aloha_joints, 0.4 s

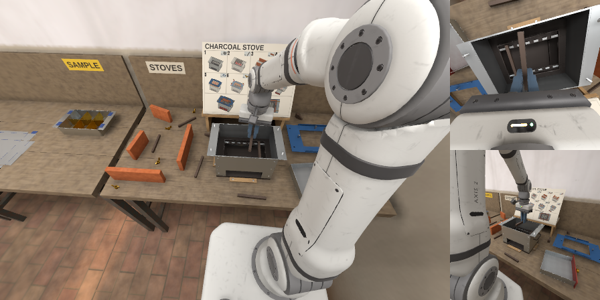R joints -13 9 118 1 54 19, 463 97 195, -1 1 -100, 11 99 1, 9. Torso joints 469. Base. Camera -1 157 674, 62 6 -78, 10 -100 0
[-0.232, 0.149, 2.061, 0.011, 0.939, 0.338, 0.08, 0.469, 0.000, 0.000, 0.000]

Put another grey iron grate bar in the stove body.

[-0.177, 0.295, 2.089, 0.008, 0.763, 0.140, 0.00, 0.469, 0.000, 0.000, 0.000]
